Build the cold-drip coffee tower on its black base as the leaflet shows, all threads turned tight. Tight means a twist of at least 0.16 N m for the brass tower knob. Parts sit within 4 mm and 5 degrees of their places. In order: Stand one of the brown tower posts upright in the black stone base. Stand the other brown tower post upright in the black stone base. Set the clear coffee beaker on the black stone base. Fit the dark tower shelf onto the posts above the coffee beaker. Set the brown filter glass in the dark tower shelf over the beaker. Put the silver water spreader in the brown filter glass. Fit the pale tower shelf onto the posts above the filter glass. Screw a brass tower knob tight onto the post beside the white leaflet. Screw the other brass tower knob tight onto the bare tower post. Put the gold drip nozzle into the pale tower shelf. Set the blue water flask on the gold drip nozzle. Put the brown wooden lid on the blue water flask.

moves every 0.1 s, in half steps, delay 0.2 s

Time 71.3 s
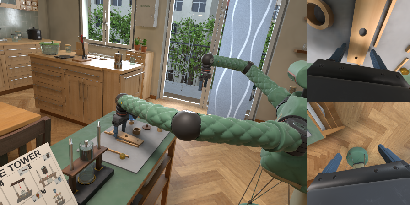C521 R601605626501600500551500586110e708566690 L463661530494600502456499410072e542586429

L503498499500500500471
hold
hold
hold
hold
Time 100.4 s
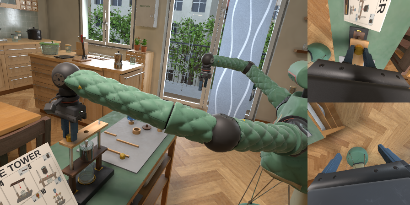C521 R601605626500600500551500586110e708566690 L437600409500600500417500555027e560572392

L504496500500570500507
L504496502500528500500
L504496502
L504494500500492500500
L504494500500454500500
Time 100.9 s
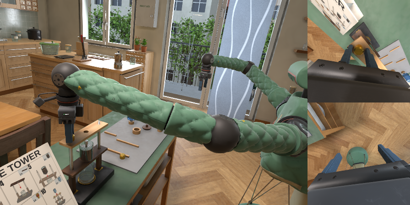C521 R601604626500600500551500586110e708566690 L437600409500600500476500597035e560573392

L504496502500412500500e489496521
L504496502499388502500
L504494502499384502500
L504496500500386500500e488500523
L504496500500384500500
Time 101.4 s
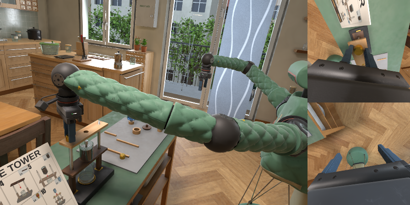C521 R601604626501600500551500586110e708566690 L437600409500600500430500571034e560572392

L504494502500382500500
L504496502500384500500e488496523
L504496502500384500500
L504494502500384500500
L504494500500382500500e488500523
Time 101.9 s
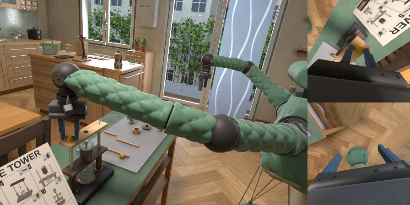C521 R601604626500600500551500586110e708566690 L437601409500600500403500476034e560572392

L504496500500386500500
L504494500499384502500
L506496502500384500500e490500519
L504496502500382500500
L504494502500382500500e490496524
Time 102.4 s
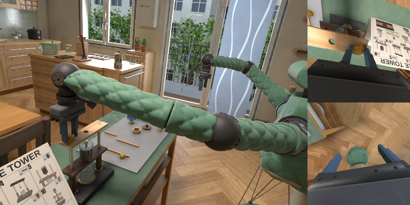C521 R601605626501600500551500586110e708566690 L437600409500600500471500404034e560571392

L504496500499384502500
L504494500499384502500
L504496500502384501500e490498519
L504498502502384501500
L504494502500384500500
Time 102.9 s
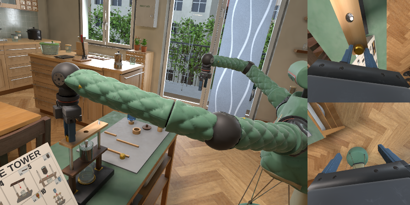C521 R601605626500600500551500586110e708566690 L437600409500600499569500428034e560571392

L504494502500384500500e488498523
L504496500500386500500
L504494500499382502500
L504496500499384502500e488500519
L504496502500392500500
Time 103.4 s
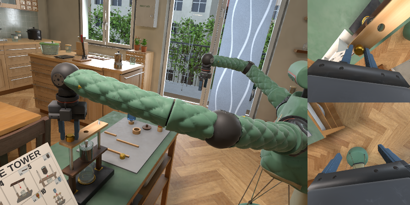C521 R601605626501600500551500586110e708566690 L437600409500600500597500524034e560569393

L506494502500432500500
L504496502500472500500
L504496500
L504496500500500500483
hold
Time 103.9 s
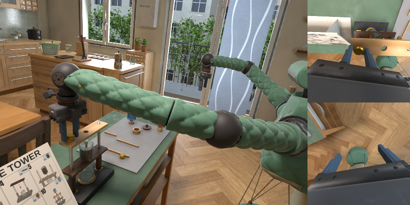C521 R601605626501600500551500586110e708566690 L437600409500600500556500583034e561569393

hold
hold
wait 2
L504496502500546500500e491500522
L504496502500594500500
L504496502500616500500
